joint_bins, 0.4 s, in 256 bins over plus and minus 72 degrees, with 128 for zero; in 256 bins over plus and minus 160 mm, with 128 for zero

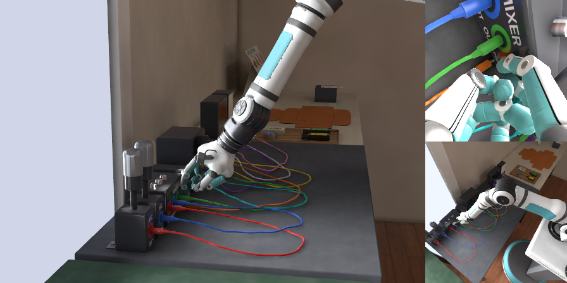R joints -19 68 82 68 -12 20, 757 185 43, 59 -1 -81, 24 -95 19, 17, tips 0 14 124, 15 -5 147, 9 13 146, 15 -11 102, 22 8 79. Torso joints 813. Base. Camera 407 1730 519, 18 -96 -21, -98 -19 0

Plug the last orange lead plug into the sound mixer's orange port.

127 124 137 103 123 154 44 128 128 130 128 128 128 128 128 128 128 128 128 128 128 128 128 128 128 128
